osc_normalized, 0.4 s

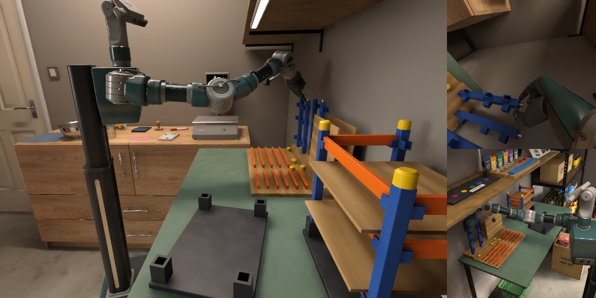R 819 -87 267, 61 -20 -77, 31 95 -1, 15, tips 15 26 124, 15 67 125, 6 44 74, -10 40 66, -22 39 60. Base. Camera 189 -1101 400, 23 92 -31, 97 -25 -2

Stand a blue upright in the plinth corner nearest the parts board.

[0.001, 0.000, -0.048, 0.000, 0.000, 0.000, 0.69, 0.000, 0.000, 0.000, 0.000, 0.000, 0.000, 0.000, 0.000, 0.000, 0.000, 0.000, 0.000, 0.000, 0.000, 0.000, 0.000, 0.000, 0.000]
